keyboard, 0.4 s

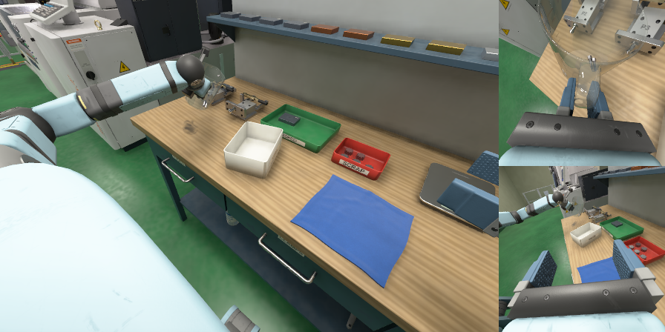R 302 206 191, -56 7 83, 83 3 56, 94. L -189 314 726, -15 64 75, 84 49 -25, 22. Camera 1386, 0 69 73, 100 0 0

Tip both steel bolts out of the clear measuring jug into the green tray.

L> d56 r17 w2 k3 e12 j12 x22
